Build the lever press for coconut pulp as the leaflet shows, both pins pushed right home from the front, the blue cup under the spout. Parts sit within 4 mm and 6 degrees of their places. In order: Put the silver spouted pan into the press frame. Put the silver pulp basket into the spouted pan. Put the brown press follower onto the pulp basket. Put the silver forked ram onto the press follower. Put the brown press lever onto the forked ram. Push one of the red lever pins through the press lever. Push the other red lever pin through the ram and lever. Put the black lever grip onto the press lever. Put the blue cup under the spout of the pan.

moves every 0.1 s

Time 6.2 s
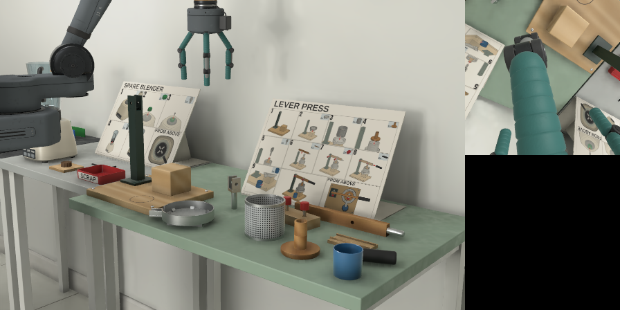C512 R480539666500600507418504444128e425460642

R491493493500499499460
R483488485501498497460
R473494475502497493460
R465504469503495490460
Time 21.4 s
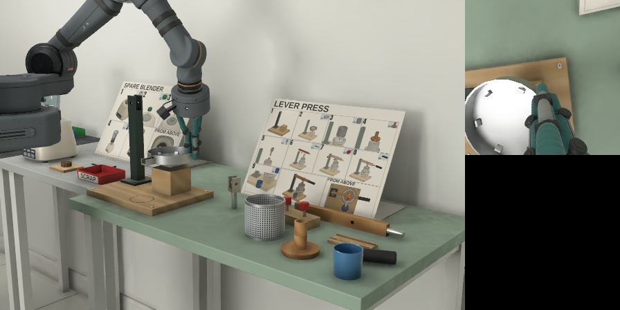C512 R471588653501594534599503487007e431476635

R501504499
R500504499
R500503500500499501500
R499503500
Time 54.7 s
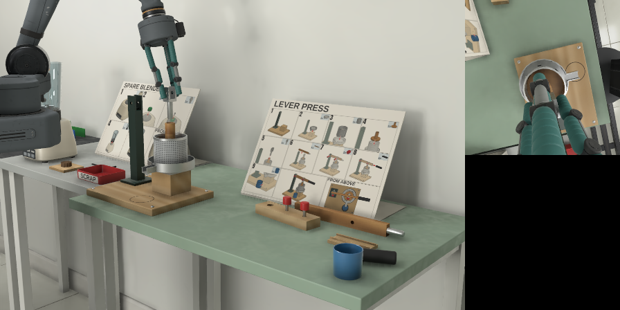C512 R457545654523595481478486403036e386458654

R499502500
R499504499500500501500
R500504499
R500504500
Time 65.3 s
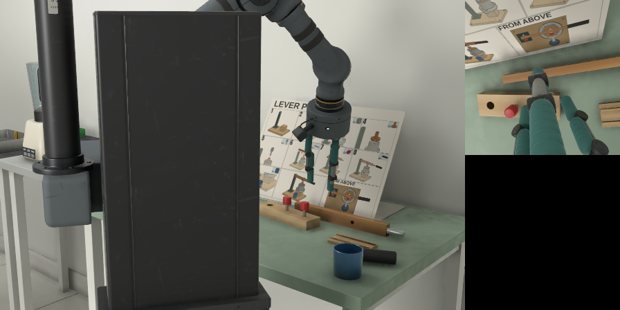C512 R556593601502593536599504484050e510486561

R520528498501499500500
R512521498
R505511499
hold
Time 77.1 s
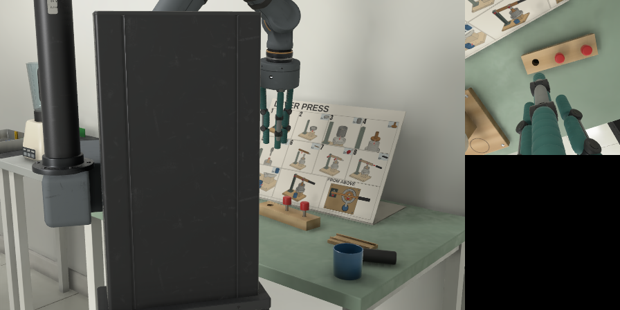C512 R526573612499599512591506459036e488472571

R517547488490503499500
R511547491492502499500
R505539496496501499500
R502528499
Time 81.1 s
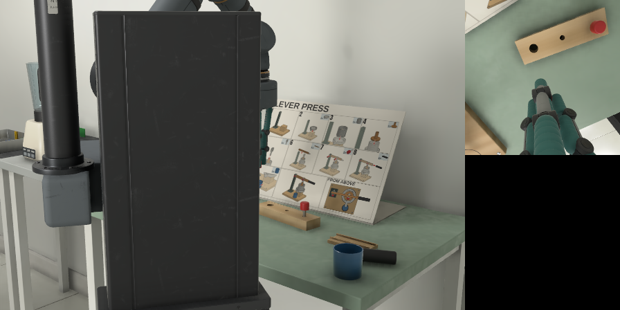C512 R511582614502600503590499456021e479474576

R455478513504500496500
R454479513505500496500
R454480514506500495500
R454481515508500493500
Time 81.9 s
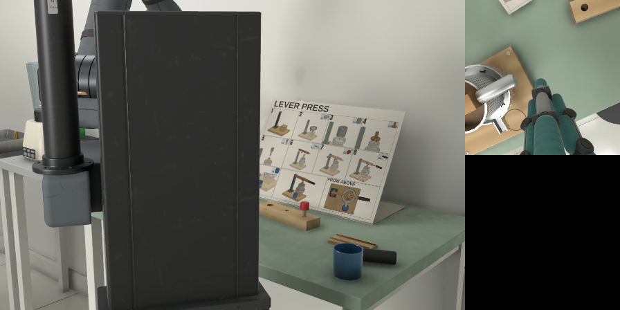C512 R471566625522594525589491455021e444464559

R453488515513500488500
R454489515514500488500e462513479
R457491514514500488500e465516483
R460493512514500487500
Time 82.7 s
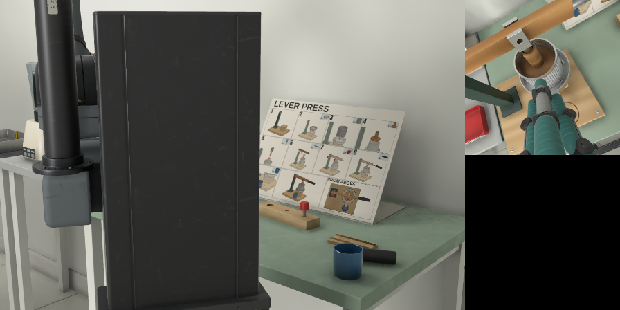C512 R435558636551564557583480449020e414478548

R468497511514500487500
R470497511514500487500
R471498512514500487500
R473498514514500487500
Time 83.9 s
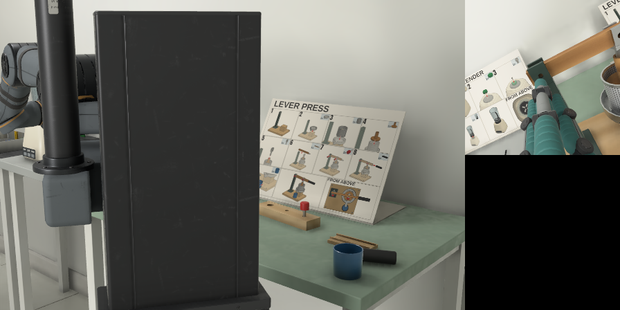C512 R412555664566501575573474436021e391522569

hold
hold
hold
hold
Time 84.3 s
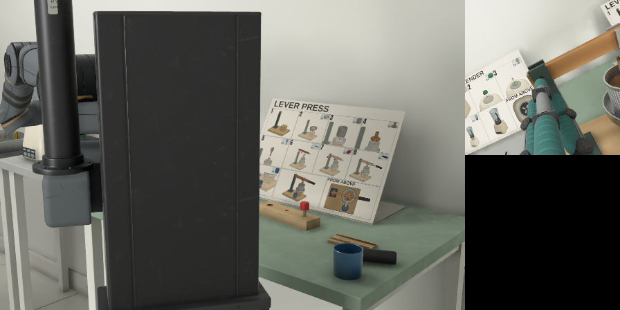C512 R413555665566501575573474437021e391521569

R502501500
hold
hold
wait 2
R500501500
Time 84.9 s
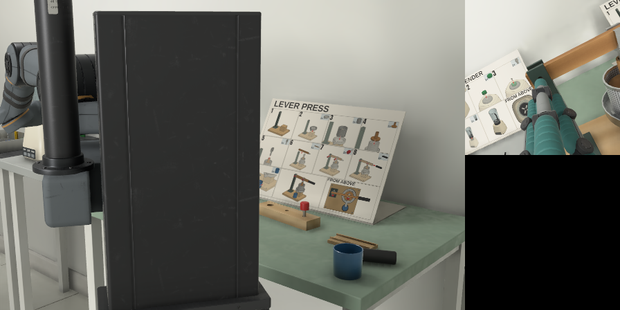C512 R414556665566501575573474436021e392521569

R501501501501500499500
R502501502
R503500503
R503500503
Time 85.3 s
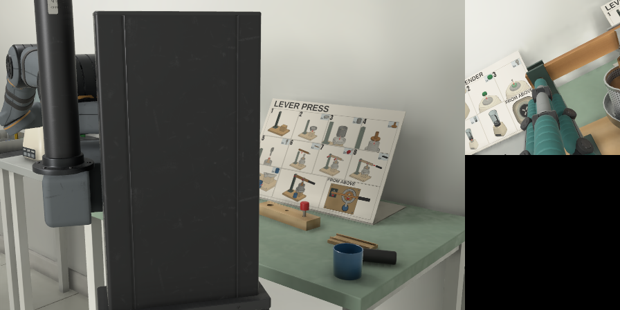C512 R414556666566500575573474436021e392522570

R503500503
R503500503
R503500503
R504500504
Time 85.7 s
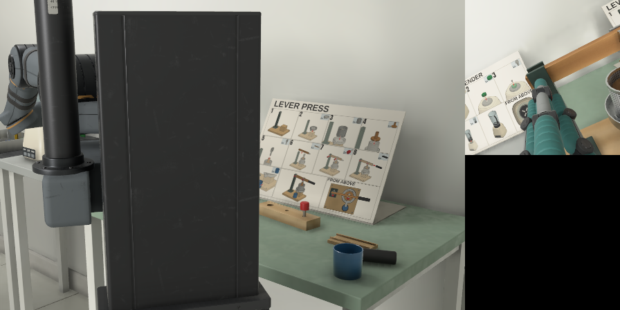C512 R416556667566500575573474436021e393522571

R504500504
R504500504
R503500503
R503500503
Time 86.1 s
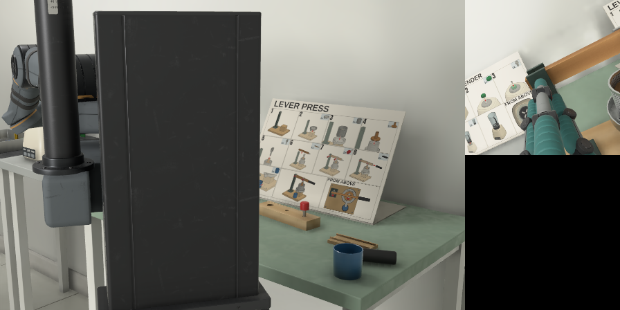C512 R417556669566500575573474436021e394523572

R504500504
R504500504
R504500504
R504500504
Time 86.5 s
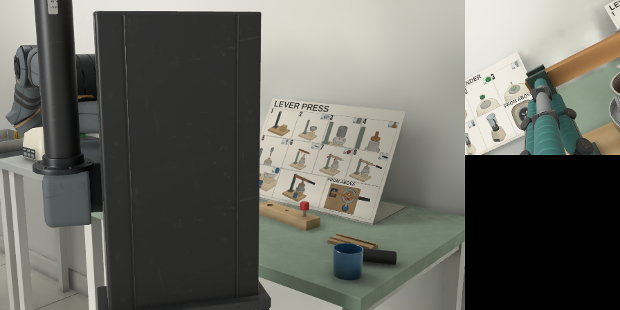C512 R419556671566500575573474436021e395523573

R503500504
R503500503
R503500503
R504500504
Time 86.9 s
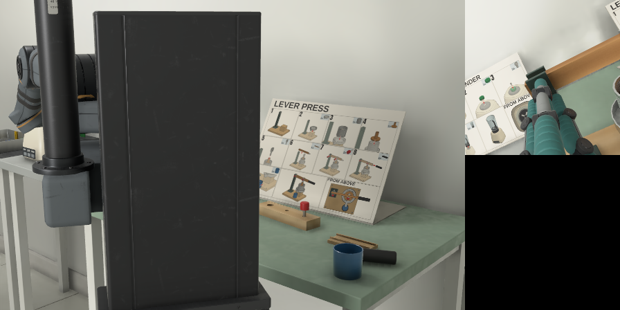C512 R420556672566500575573474436021e396523574

R504500504
R504500504
R504499504
R503499503
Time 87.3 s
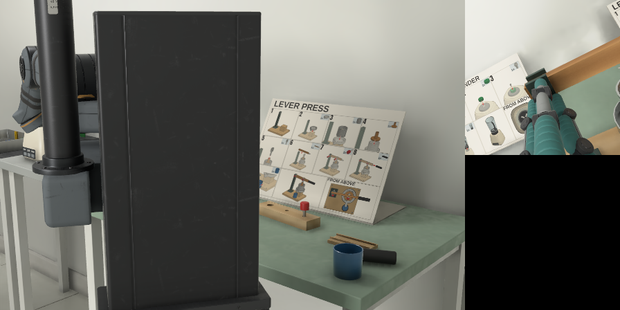C512 R422556674566500575573474436021e397523576

R503499503
hold
R500500500
hold
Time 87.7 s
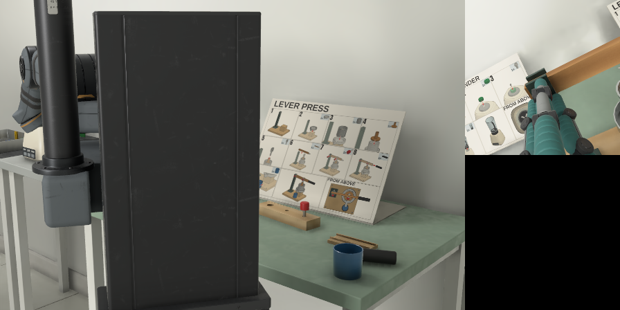C512 R422556674566500575573474436021e397523576

hold
hold
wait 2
R500500500500500500514
hold
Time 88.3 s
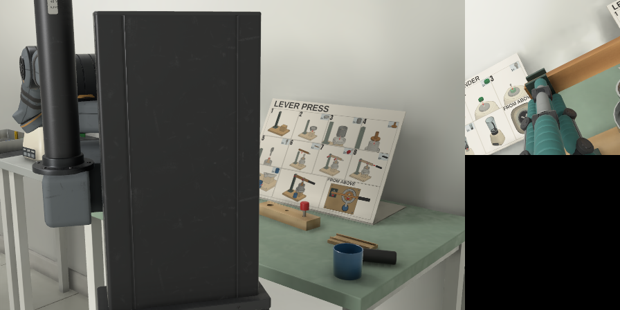C512 R422556674566500575573474436023e397523576

hold
hold
hold
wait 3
R499499500
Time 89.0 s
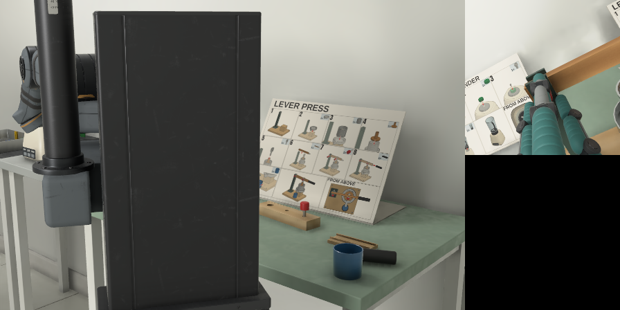C512 R422556674566500575573474436035e397523576

hold
hold
R491500489
R486499478
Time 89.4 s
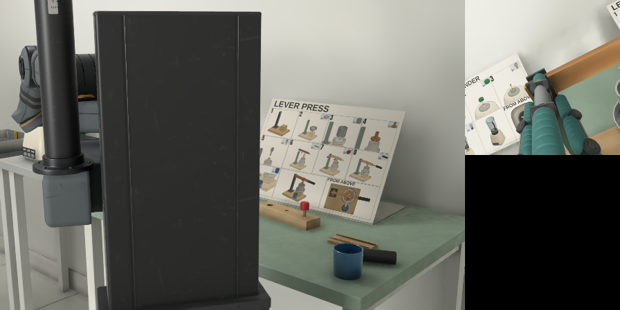C512 R420556672566500575572474436035e396523575

R498493469499500503500
R520487466497501506500
R534485469495501510500
R538486473494502514500
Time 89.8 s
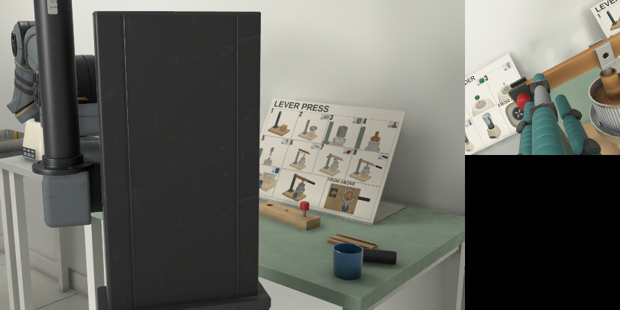C512 R426551659565509576575478438035e399508564

R536488477493503516500
R533490480493503517500
R533490482493504517500
R533490483493504517500
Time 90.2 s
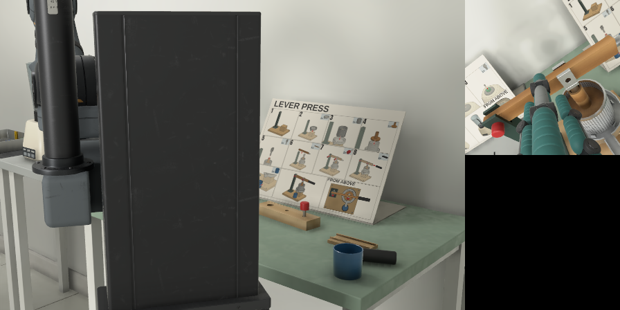C512 R441546650562532571577490437035e411487554

R533490483493504517500
R534491481493504517500
R535493481493505516500
R535495481492505516500
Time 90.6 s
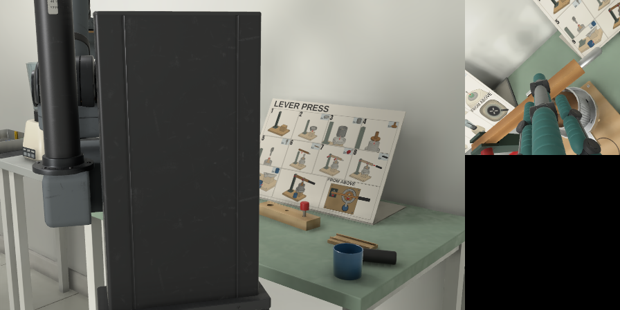C512 R456543642556553564574502433035e423472546

R536497481492506516500
R538499480493506516500
R539502479493507515500
R540504479492507515500
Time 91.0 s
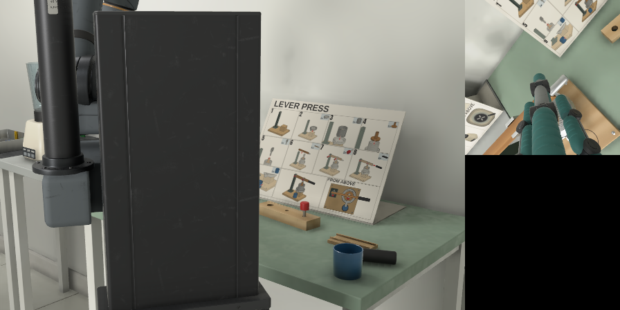C512 R472542633546572552567511426035e434463543

R540508479492508515500
R541511478492508515500
R541514477492508514500
R541517477492509514500
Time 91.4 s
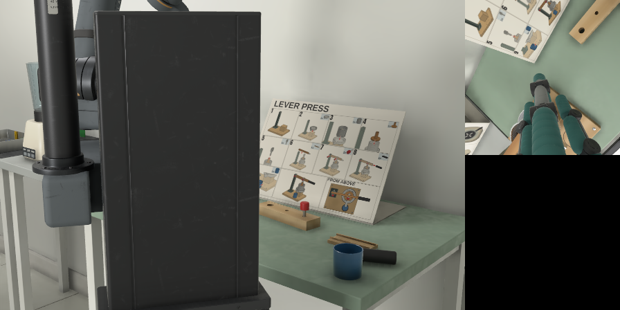C512 R489546624534586539555515418035e444459546

R540520477492510514500
R540523477492510513500
R540525477492510512500e537511522
R539527478492510512500e540514522
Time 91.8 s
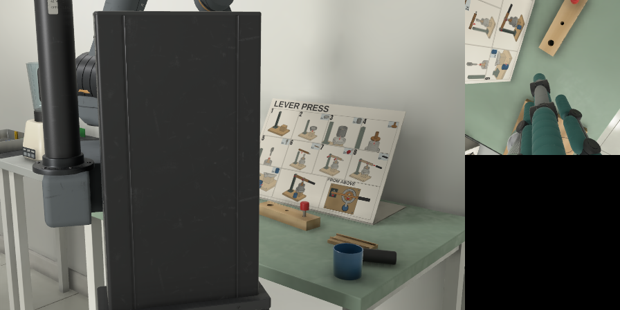C512 R507556615521595523539514409035e459461556

R537528478493510511500
R537529479493511509500
R536530479493511508500
R535532480493511508500
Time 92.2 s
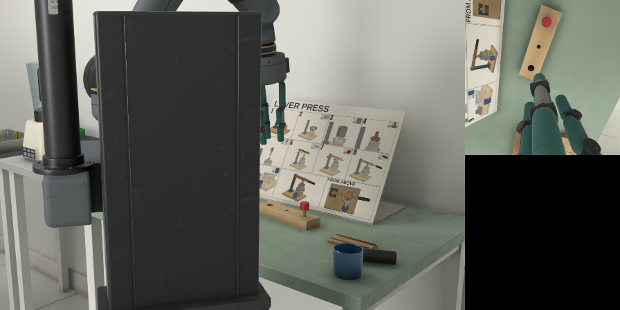C512 R523568606509599510522508403035e478468565

R534534481494510507500
R533536481495509505500
R528538484496506503500
R523538487498504502500
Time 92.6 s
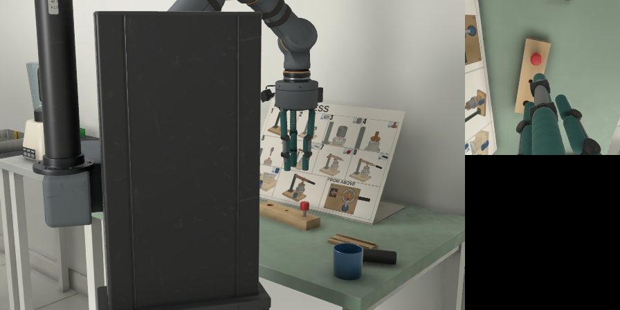C512 R538584598500600501508501400035e497479571

R514533492
R507525496500501499500
R502513499
hold
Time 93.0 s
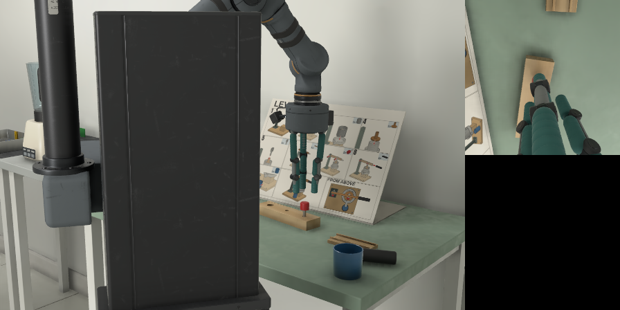C512 R542595596499600500506500400035e504485572

R500500500
hold
R500501500
R500508501
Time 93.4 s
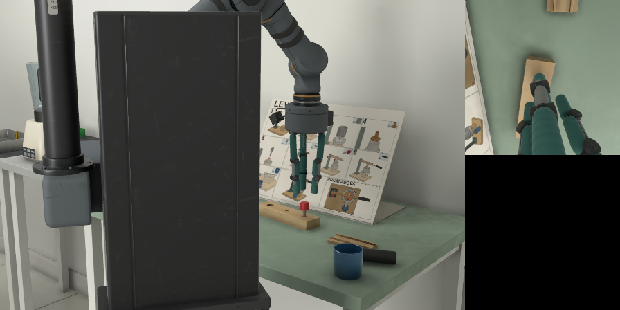C512 R542596596500600500506500400035e503485572

R501515502
R501517502
R501515501
R500513500
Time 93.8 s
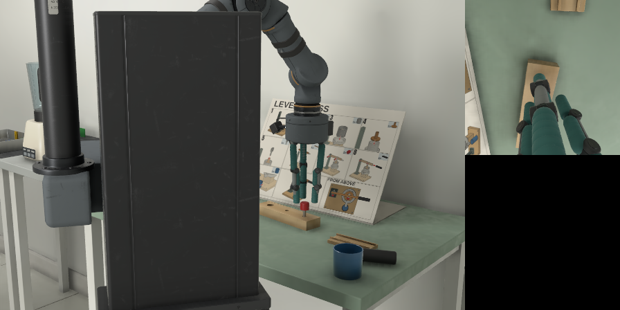C512 R542602597500600500506500400035e506489574

R500512500
R500508500
hold
hold
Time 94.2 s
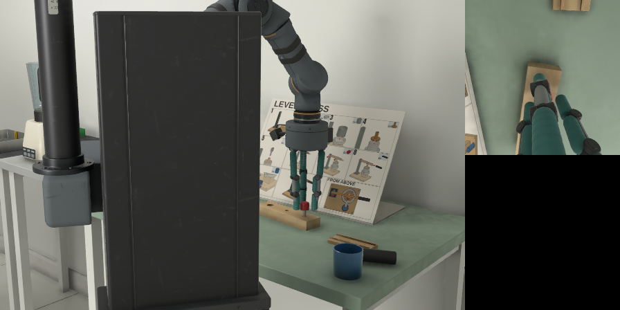C512 R542606597500600500506500400035e507492575

R500499500500500500477
R500500500
R500500500
hold
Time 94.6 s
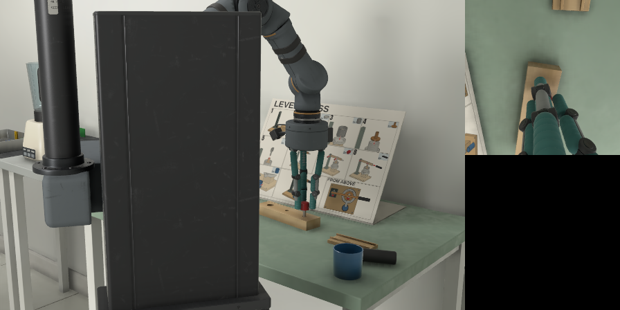C512 R542606597500600500506500400022e507492575

hold
hold
hold
hold
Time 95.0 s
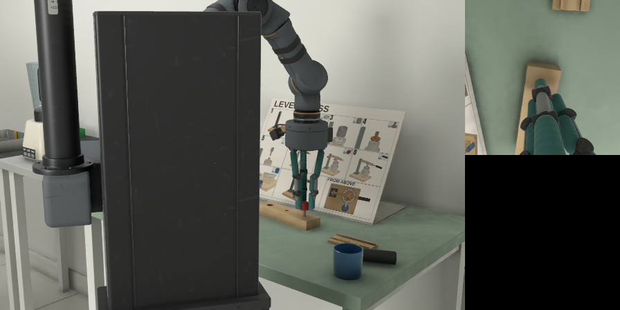C512 R542606597500600500506500400021e506491575

R500488500e494496497
R498476501
R491469502
R483468504500498500500
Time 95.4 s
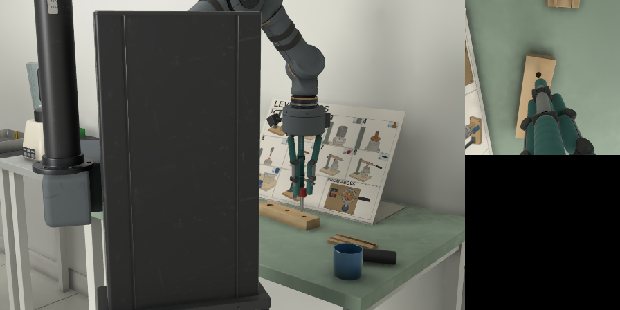C512 R540595597500600500507500400021e502487573

R473466507500496500500
R464466508500493500500
R460467509501490499500
R458468510502489497500
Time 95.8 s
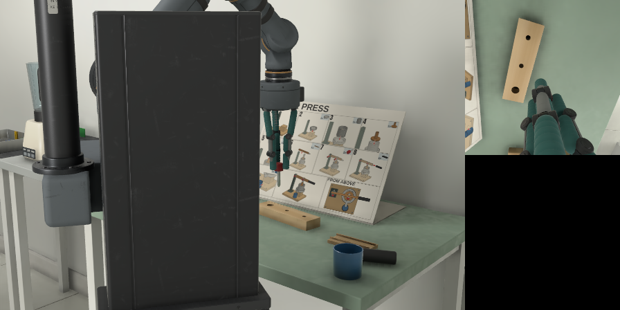C512 R524580601503600503519502402021e487475569

R458469511503488496500
R458470511504487495500
R457471511505487494500
R457471511506488492500
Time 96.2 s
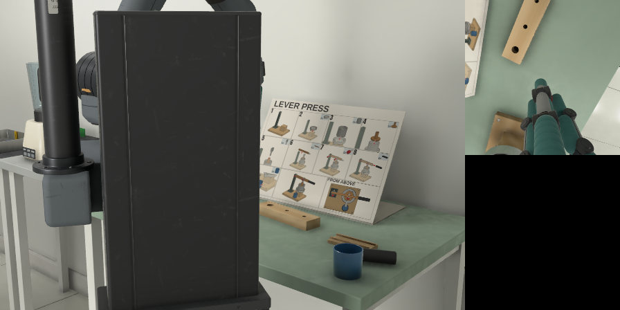C512 R505567605511599512537507407021e467465561

R458471512507488490500
R459473512508488489500
R460475511508489489500
R462477511508490488500
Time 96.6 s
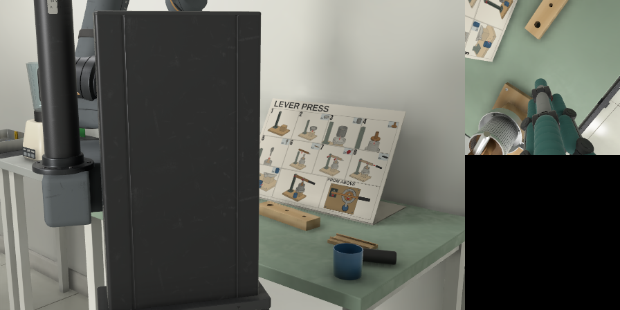C512 R488556609524593527554510416021e448459546

R464479511508491487500
R464481510508491487500
R465482509508491486500
R466484509508492486500
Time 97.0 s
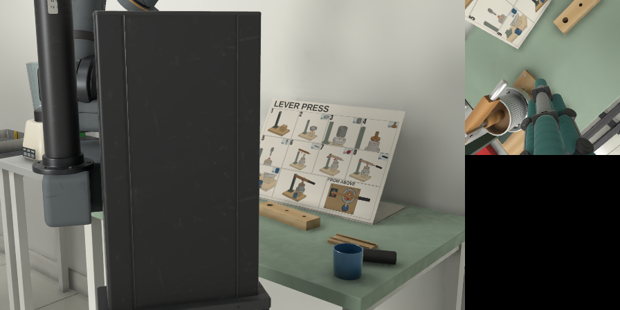C512 R472548613538583542567507426021e436457534

R467486510509493485500
R468489510509494485500
R469491509509495485500
R470492509509495484500
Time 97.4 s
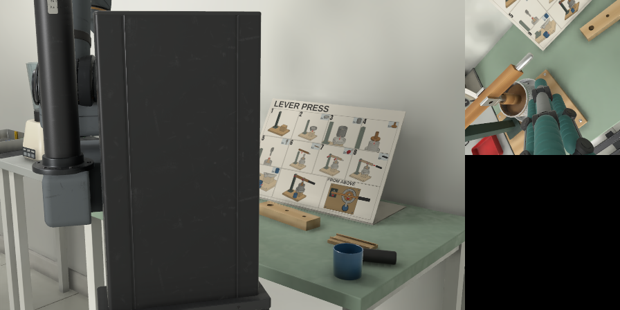C512 R458543617550566556574501433021e429459529

R470495509509495484500
R470499509509496484500
R472504508509496483500
R474509508509496483500
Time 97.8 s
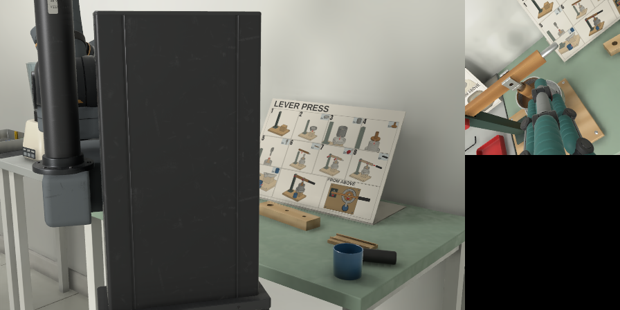C512 R446543620560544567577491437021e418467533

R477512507509497484500
R480515508509498484500
R482518512509498483500
R485519517508498483500
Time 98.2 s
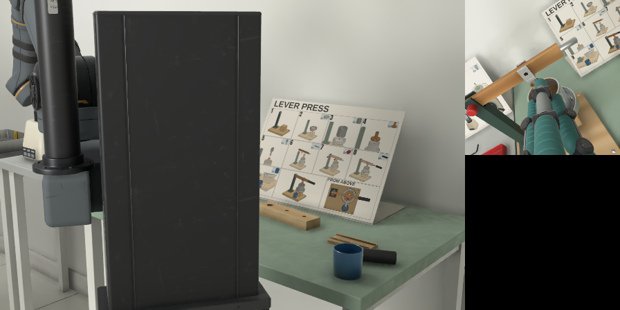C512 R437550624566519573575481437021e405483543

R496519526508498485500
R509516533507499487500
R517510531504499492500
R517505524501499496500
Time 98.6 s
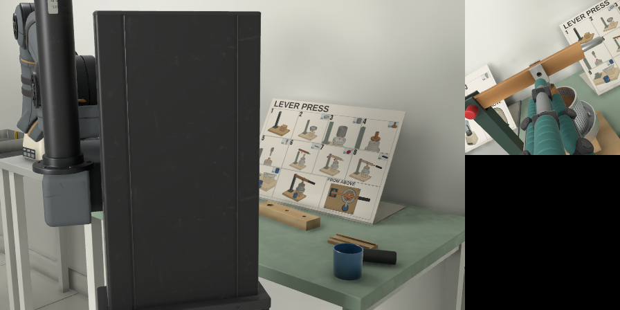C512 R439556637566502575573475436021e401502557

R511501512
R505499503500500500500
hold
hold
hold
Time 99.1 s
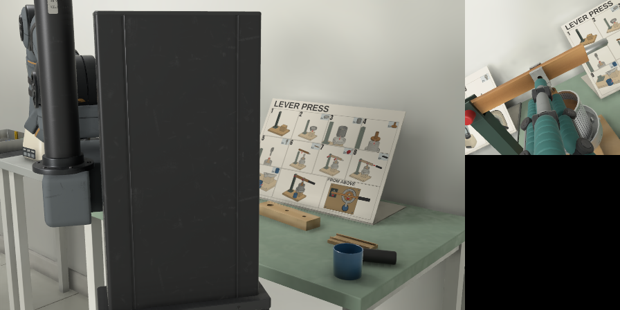C512 R441556639566501575573475436021e403502560

R500500500
R500500501
R501501502
R503502503
R503501504
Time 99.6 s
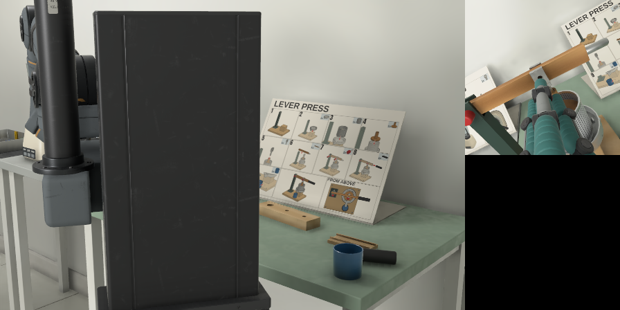C512 R442556640566501575573475436021e404503561

R503500503
R503500503
R503500503
R503500503
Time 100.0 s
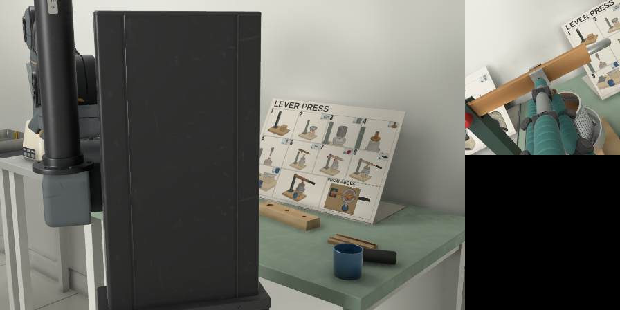C512 R443556641566502575573474436021e405503562

R503500503
R503500504
R504500504
R504500504
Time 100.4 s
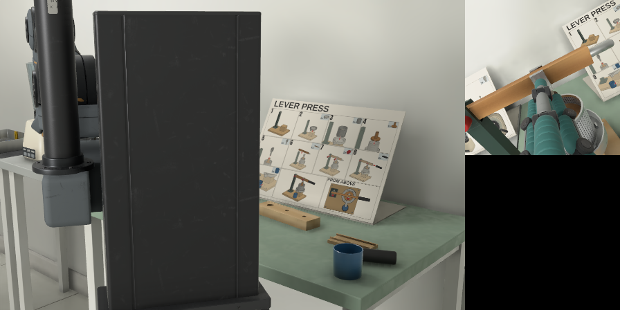C512 R444556643566501575572474436021e406503563

R504500504
R504500504
R504500505
R504500505
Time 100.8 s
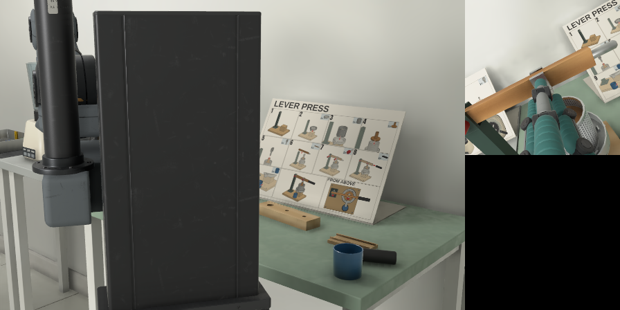C512 R446556645566501575572475436021e407503564

R504500504
R503500504
R503500504
R504500504
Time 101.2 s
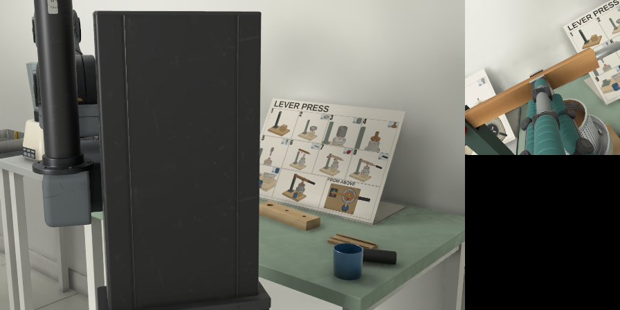C512 R447556647566501575573475436021e408504565

R504500504
R504500504
R504500504
R504500504
